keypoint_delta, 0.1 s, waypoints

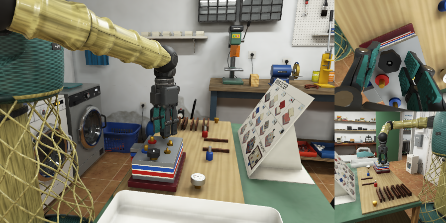R -8 276 774, 1 100 -1, 64 -2 -77, 44. Base. Camera 1266, 0 27 96, 100 0 0

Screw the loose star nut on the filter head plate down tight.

R500501500483499478517499522
